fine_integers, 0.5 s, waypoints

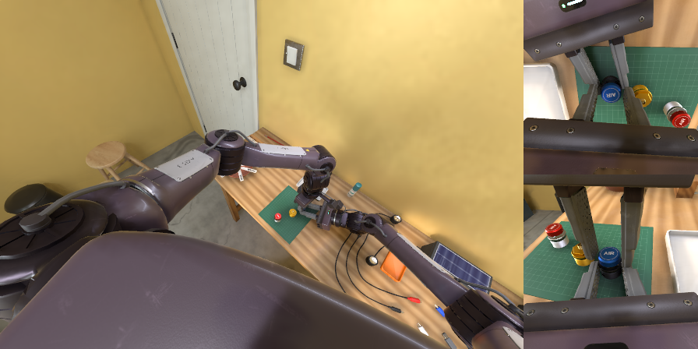R 479 -32 17, 11 92 -38, 99 -12 0, 31. L 480 -24 44, 0 0 -100, -89 46 0, 35. Base. Camera 123 25 734, 52 21 -82, 37 -93 0
47855,-3176,1682,-15978,-14193,-10664,3050,47952,-2359,4418,-16351,26823,17,3492,0,0,0

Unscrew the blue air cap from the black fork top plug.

47830,-3188,1677,-15977,-14187,-10663,0,48010,-2285,4460,-11677,29193,91,0,8,-2,-1
